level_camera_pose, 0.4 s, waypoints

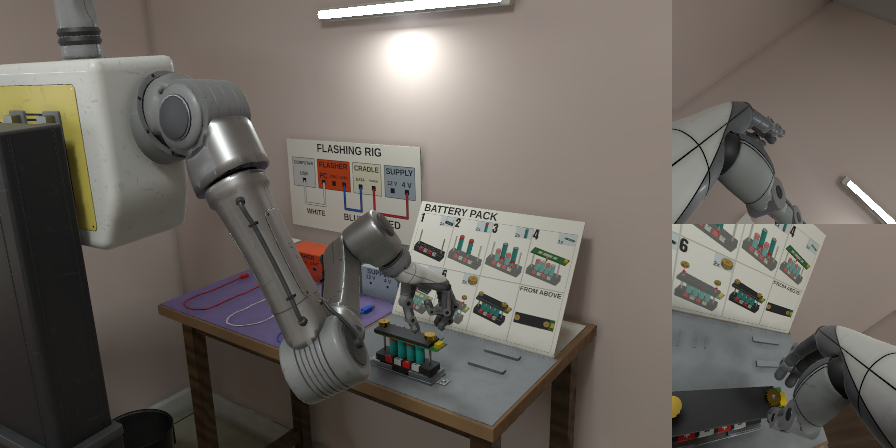R 152 540 1163, 3 100 1, 97 -3 24, 34, tips 14 26 134, 26 76 135, 7 76 135, -11 44 71. L -431 54 1621, 92 -17 36, 39 36 -84, 104, tips 9 10 133, 25 -112 135, 7 -113 135, -11 -113 131. Base. Camera 662, -2 27 96, 100 6 0
R538635541503600501597497524034t500500500i500500500m500500500r500500500 L392513655592483536539536416104t500500500i500500500m500500500r500500500 B500500500

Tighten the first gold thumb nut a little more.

R530618535534593516584463539034
